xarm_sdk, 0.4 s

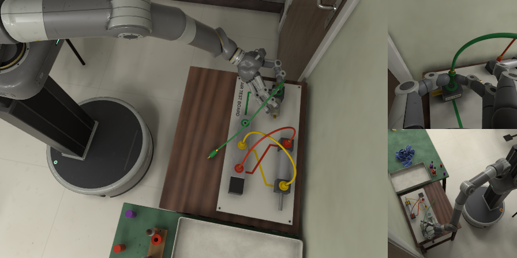R 875 210 93, 91 -25 -33, -26 -96 1, 8, tips 0 -18 158, 30 93 176, 0 14 161, -30 93 177. Camera 714 -340 1008, -11 33 -94, 97 23 -3
arm.set_servo_cartesian([874.6, 209.8, 92.8, 178.2, -71.0, -13.6])
arm.set_gripper_position(47)
arm.move_thumb(0.0, -18.0, 158.2)
arm.move_index(30.3, 93.4, 176.4)
arm.move_middle(0.0, 13.8, 160.8)
arm.move_ring(-30.3, 93.4, 176.7)

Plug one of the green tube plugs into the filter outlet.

arm.set_servo_cartesian([874.6, 209.2, 83.8, 178.2, -70.9, -13.6])
arm.set_gripper_position(0)
arm.move_thumb(0.0, -8.9, 152.3)
arm.move_index(30.3, 93.5, 176.3)
arm.move_middle(0.0, -0.3, 152.7)
arm.move_ring(-30.3, 93.8, 176.5)
